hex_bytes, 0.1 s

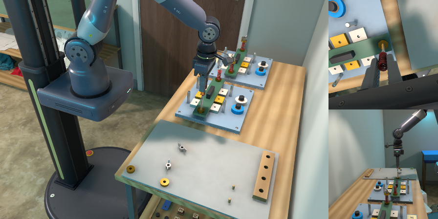R 149 593 890, 1 100 -1, -41 0 -91, 16. Base. Camera 1531, 0 62 79, 100 -1 0

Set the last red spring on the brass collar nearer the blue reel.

80380982A800800800FFF800800800
